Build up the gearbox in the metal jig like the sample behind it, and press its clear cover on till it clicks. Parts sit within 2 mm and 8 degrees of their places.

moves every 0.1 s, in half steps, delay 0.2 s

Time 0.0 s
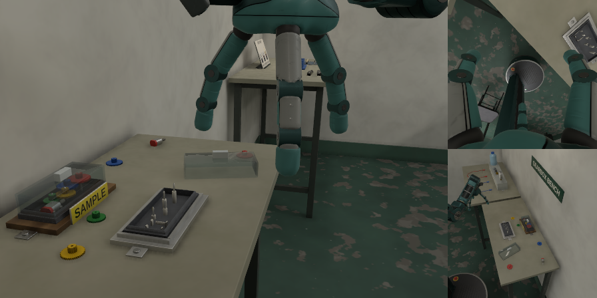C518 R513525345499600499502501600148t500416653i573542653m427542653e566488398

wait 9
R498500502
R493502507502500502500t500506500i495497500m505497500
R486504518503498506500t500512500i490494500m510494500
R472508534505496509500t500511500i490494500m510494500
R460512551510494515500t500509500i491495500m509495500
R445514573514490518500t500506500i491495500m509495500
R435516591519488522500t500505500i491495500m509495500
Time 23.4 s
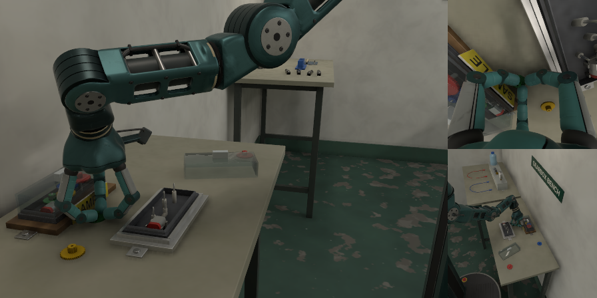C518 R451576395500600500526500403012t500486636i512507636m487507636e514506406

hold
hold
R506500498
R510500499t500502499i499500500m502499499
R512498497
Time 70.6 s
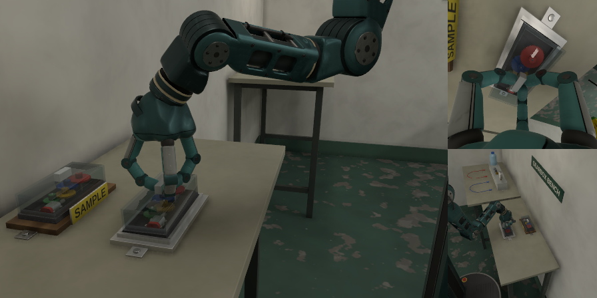C518 R478565394501600497597499474013t500482636i511506634m489506635e552511423

R496506498t500504498i497498498m503498498
R496508498t500500501i499500500m501500500
R496506498t500499500i501500500m499500500
Rt500498500i502501500m498501500
R494502498t500497500i503502500m497502500
R496494500500500500500t500497501m497502501
R498482500498500504500t500490501i511506501m489507501
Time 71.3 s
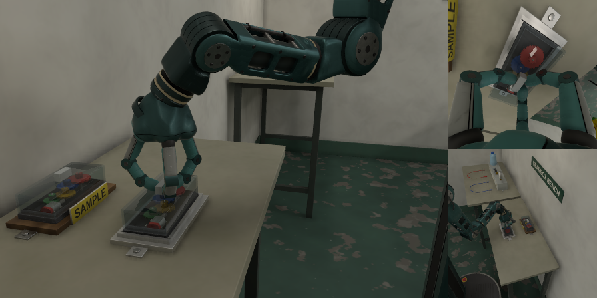C518 R478565394500600497597499474015t500480635i512507634m488507634e552511423

R504472502495500512500t500488501i514508502m483510501
R516464507488500531500t500493501i511507502m484509501
R529456512481502551500m493504501
R545446518479502557500m500500501
R555434523481500553500
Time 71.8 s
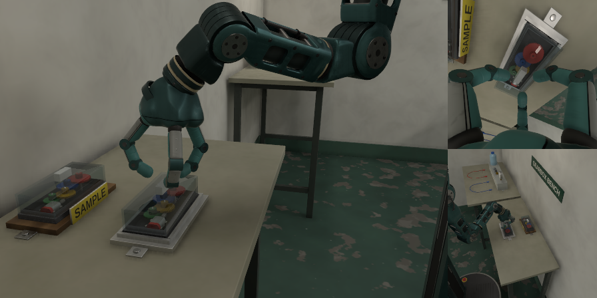C518 R480558395480597490595517473047t500469637i526515636m471517636e565514430

R559428525490500532500
R555430523
R539444516500500500500
R522462509
R510480505
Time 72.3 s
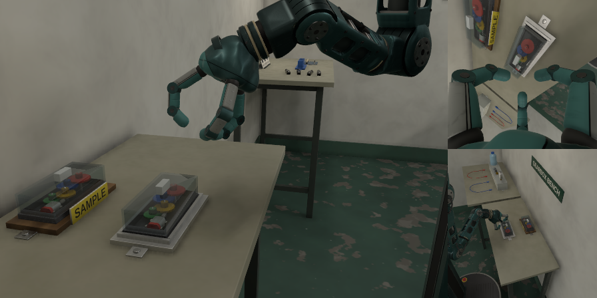C518 R492542400457588482588537470045t500469637i526515636m473516637e583514442

hold
hold
hold
hold
hold
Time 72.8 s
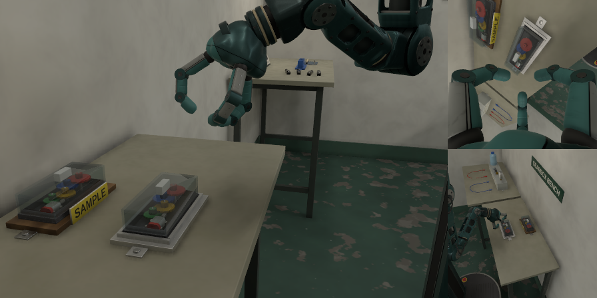C518 R494538401457589482588537470045t500469637i526515636m473516637e585513443

hold
hold
hold
hold
hold
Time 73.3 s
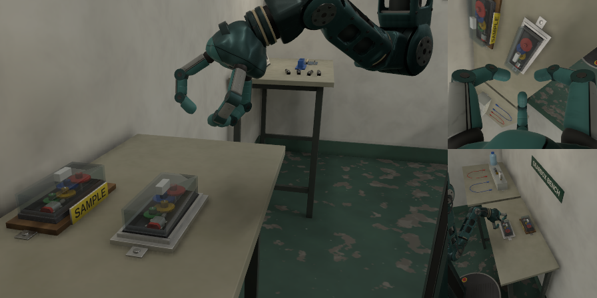C518 R494538401457589482588536470045t500469637i526515636m473516637e585513443

done
